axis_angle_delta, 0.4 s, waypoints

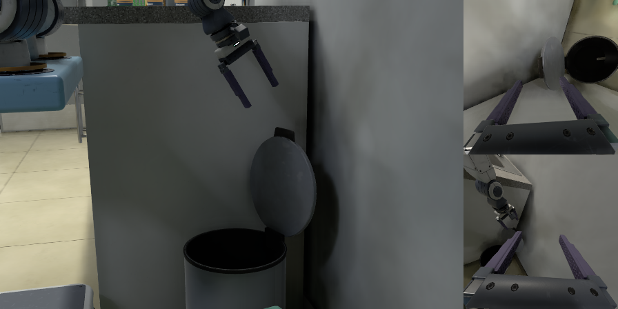R 648 -105 973, 72 58 -38, 69 -62 37, 80. L 767 164 709, 51 0 -86, -82 -31 -49, 80. Camera 434 -1026 858, 21 95 -24, 98 -22 -1

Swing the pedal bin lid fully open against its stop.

done
